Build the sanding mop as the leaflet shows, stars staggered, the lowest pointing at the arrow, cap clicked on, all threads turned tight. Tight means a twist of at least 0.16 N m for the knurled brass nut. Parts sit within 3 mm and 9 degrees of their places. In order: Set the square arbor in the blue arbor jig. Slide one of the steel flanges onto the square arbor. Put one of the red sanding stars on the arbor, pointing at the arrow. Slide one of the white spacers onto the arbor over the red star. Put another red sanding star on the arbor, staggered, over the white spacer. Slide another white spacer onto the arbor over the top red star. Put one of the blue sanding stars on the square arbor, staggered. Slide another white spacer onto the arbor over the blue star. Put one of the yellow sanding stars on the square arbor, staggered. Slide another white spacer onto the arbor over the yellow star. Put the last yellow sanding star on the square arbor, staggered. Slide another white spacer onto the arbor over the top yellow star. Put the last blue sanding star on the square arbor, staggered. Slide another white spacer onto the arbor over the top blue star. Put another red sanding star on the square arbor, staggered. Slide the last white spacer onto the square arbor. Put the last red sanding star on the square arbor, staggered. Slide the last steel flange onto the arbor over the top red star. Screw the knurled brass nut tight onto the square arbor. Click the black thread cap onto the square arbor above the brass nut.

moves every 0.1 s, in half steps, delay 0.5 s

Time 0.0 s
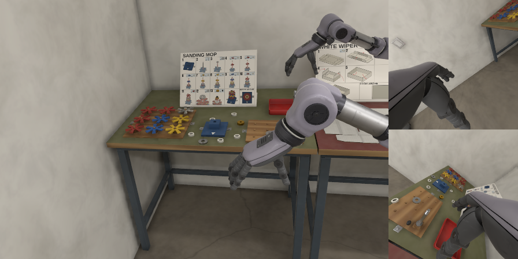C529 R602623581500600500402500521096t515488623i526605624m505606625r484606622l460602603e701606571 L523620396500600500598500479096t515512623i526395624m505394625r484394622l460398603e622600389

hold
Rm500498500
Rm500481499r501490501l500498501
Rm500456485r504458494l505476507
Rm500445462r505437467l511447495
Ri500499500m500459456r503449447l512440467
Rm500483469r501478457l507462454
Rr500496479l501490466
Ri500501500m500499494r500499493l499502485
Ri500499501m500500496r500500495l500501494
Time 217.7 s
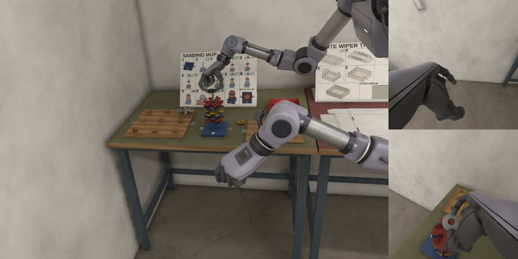C529 R502634576500591459400504509020t516523608i523570610m505545562r488543555l472541550e600605563 L509637421494593535595494532036t515489624i524418626m505457574r489460566l473462559e613618401

R500530500
R500518500
hold
hold
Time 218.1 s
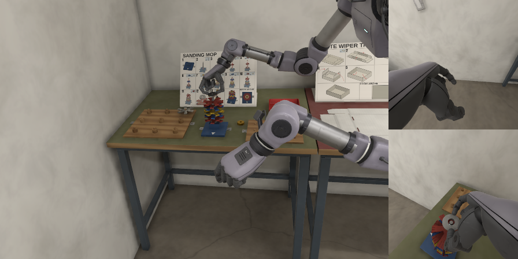C529 R503639576500591459400504509020t516523608i523570610m505545562r488543555l472541551e600606563 L509637421494593535595494532036t515489624i524418626m505457574r489460566l473462559e613618401

hold
R500500500
Rt501506498i500494498m500500501
Rt500502499i500498499m500500501
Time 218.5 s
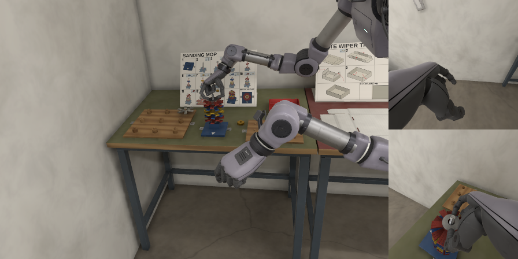C529 R503645576500591459400504509020t516523608i523570610m505545562r488543555l472541551e600606561 L509637421494593535595494532036t515489624i524418626m505457574r489460566l473462559e613618401

R500498500t500499500i500501500m500500499
Rm500500499
R500496500t500498500i500502500
R499488503t500496500i500504500m500499504r500499503l500499503
R498478512t500495500i501505500m500498507r500499505l501498505
R497472534t500496500m500498508r500499506l501498506
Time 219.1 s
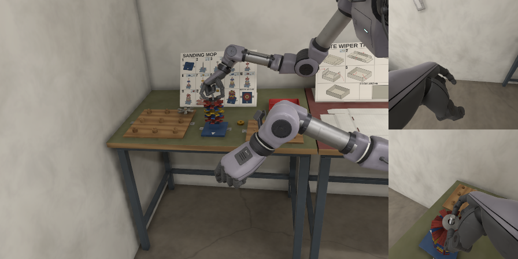C529 R503645576500591459400504509020t516523608i523570610m505545562r488543555l472541551e600606561 L509637421494593535595494532036t515489624i524418626m505457574r489460566l473462559e613618401

R498474555m500499507r500499505l500498505
R498478560m500500506r500499505
R497482547m500501504r500499504l500499502
R499490527r500499503
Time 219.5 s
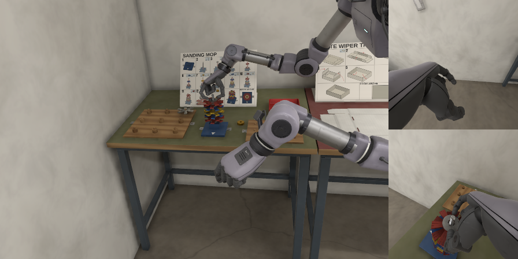C529 R503644576500591459400504509023t516521608i523572610m505545562r488543556l472540552e600606561 L509637421494593535595494532036t515489624i524418626m505457574r489460566l473462559e613618401

hold
R501500502
R500500500
hold
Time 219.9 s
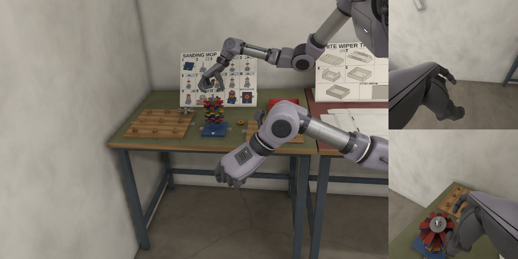C529 R502638585500591459400504509028t516517608i524576610m505543572r489541563l473538558e599602568 L509637421494593536595494532036t515489624i524418626m505457574r489460566l473462559e613618401

Rt500498503i500504505m500500504
Rt500491512i501513513m500502521
Rt499481515i502522514m500522542
Rt500475510i502520509m500555544
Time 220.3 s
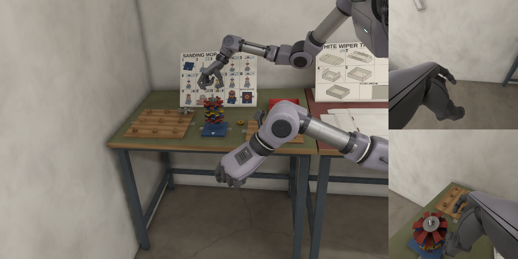C529 R502637589500591459400504509028t516517608i524576610m505544574r489540566l473537559e598600570 L510637421494593535595494532036t515489624i524418626m505457574r489460566l473462559e613618401

Ri501515502m500553528
Rm500536509
Rm500517500
Rt500498500
hold
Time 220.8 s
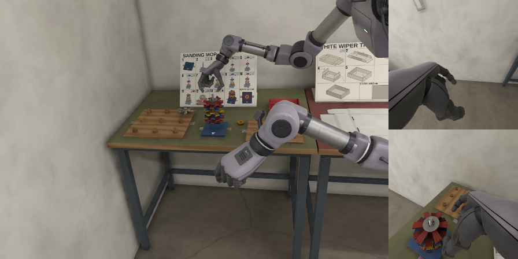C529 R502637589500591459400504509046t515507620i525591623m505547598r489540566l473537559e598600570 L509637421494593535595494532036t515489624i524418626m505457574r489460566l473462559e613618401

hold
R511500506504492500500t500506502i500499501m500499500
R525500513509482500500t500509502i500496501m500496500
R545500522513468501500t500511501i499492500m500492500
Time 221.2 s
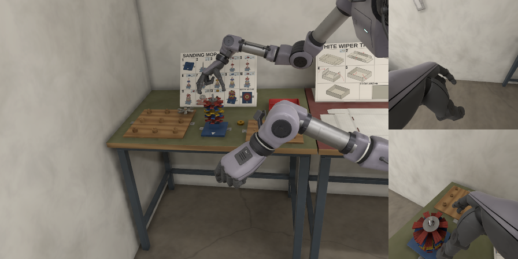C529 R502637589500591459400504509096t515489623i526604625m505602626r489540566l473537559e598600570 L509637421494593535595494532036t515489624i524418626m505457574r489460566l473462559e613618401

R559498525518458501500t500510500i499491500m500490500
R568498525521450504500t500509500i499490500m500489500
R571498517523446507500t500509500i499490500m500490500
R573500507522444510500t500510500i499490500m500489500
